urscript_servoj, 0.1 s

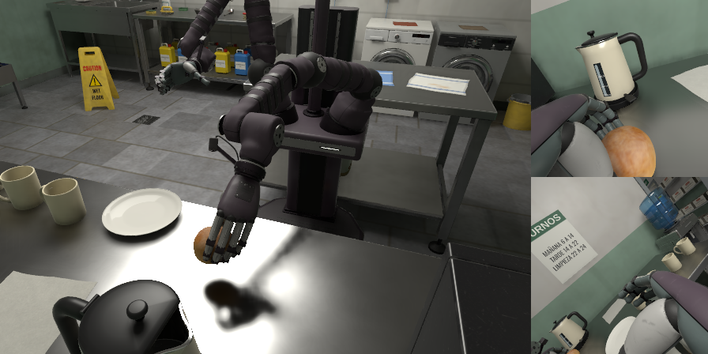R joints 39 -22 -18 144 101 57 -68, 408 -328 244, 76 63 -16, 64 -76 10, 114, tips 15 -24 137, 21 109 141, 4 109 141, -13 110 136, -28 111 118. L joints -35 76 -49 41 26 31 32, 869 -18 81, 19 -31 -93, -96 -26 -11, 73, tips 15 0 139, 21 -88 140, 4 -88 141, -12 -82 136, -28 -77 121. Torso joints 467. Camera 1350 255 588, -80 -27 -54, -32 95 0
servoj([0.6835, -0.3795, -0.3087, 2.5203, 1.7661, 0.9930, -1.1883]) # right
rq_move(0) # right
set_thumb([0.015, -0.024, 0.137]) # right
set_index([0.021, 0.109, 0.141]) # right
set_middle([0.004, 0.109, 0.141]) # right
set_ring([-0.013, 0.110, 0.136]) # right
set_little([-0.028, 0.111, 0.118]) # right
servoj([-0.6163, 1.3331, -0.8588, 0.7151, 0.4613, 0.5424, 0.5515]) # left
rq_move(93) # left
set_thumb([0.015, 0.000, 0.139]) # left
set_index([0.021, -0.088, 0.140]) # left
set_middle([0.004, -0.088, 0.141]) # left
set_ring([-0.012, -0.082, 0.136]) # left
set_little([-0.028, -0.077, 0.121]) # left
set_torso([0.467])

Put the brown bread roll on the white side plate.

servoj([-0.6965, 1.3311, -0.8277, 0.7537, 0.4604, 0.5280, 0.5269]) # left
rq_move(96) # left
set_thumb([0.015, -0.001, 0.139]) # left
set_middle([0.004, -0.087, 0.140]) # left
set_ring([-0.012, -0.081, 0.136]) # left
